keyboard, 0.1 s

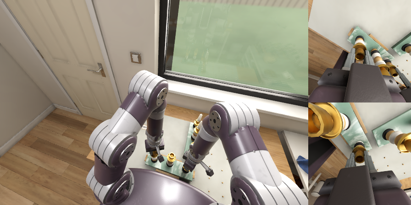R 192 757 215, 0 100 0, 62 0 78, 29. L 2 727 279, 0 100 0, 99 0 15, 29. Base. Camera 890, 0 74 68, 100 0 0

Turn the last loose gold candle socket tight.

R> e12 x12 L> s1 e12 x12
